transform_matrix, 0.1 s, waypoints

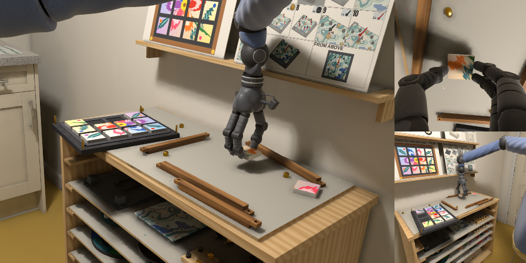R 782 -428 67, -1 -2 -100, -98 20 1, 53, tips 0 -38 176, 15 38 178, -15 38 178. Base. Camera -246 -902 493, 80 50 -33, 55 -83 7
matrix: -0.204 -0.979 -0.011 0.782 -0.979 0.205 -0.020 -0.428 0.021 0.007 -1.000 0.067; gripper: 0.053; thumb: 0.000 -0.038 0.176; index: 0.015 0.038 0.178; middle: -0.015 0.038 0.178
base: 0.000 0.000 0.000

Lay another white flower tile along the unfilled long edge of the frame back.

matrix: -0.180 -0.984 -0.009 0.774 -0.983 0.180 -0.027 -0.341 0.028 0.004 -1.000 0.070; gripper: 0.038; thumb: 0.000 -0.026 0.173; index: 0.015 0.028 0.176; middle: -0.015 0.028 0.176
base: 0.000 0.000 -0.001
